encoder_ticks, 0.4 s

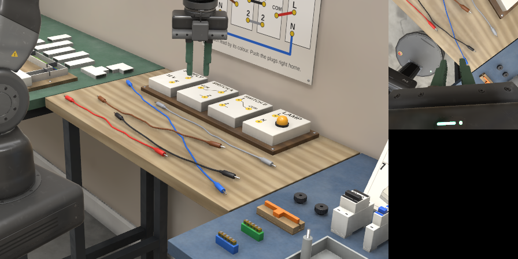R joints 14 23 93 3 62 -56, 465 -156 1037, 4 4 -100, 66 -75 0, 23. Torso joints 474. Base. Camera -528 -939 1473, 71 57 -41, 63 -77 3
2206,2313,3109,2082,2750,1408,23,474,0,0,2048

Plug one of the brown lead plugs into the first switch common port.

2099,2358,3062,2103,2743,1359,23,474,0,0,2048
